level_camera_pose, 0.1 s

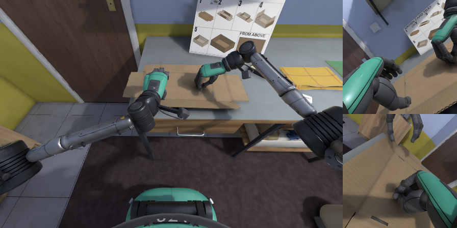R 141 422 439, -19 98 1, -98 -19 6, 0, tips 14 54 117, 24 48 123, 3 51 125, -12 50 122, -28 53 109. L -27 350 370, 9 78 62, -12 62 -77, 58, tips 15 -10 124, 21 -83 125, 4 -84 125, -13 -84 122, -28 -86 109. Base. Head 0 44. Camera 1218, 0 82 57, 100 0 0
R535605360481598501402481506000t500500500i500500500m500500500r500500500l500500500 L493587343509578562488562423058t500500500i500500500m500500500r500500500l500500500 B500500500 E500500

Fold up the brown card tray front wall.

R535606360481598501402481506000t495488504i502505502m500499500 L493588343509578562488562423059t500501500r500501500
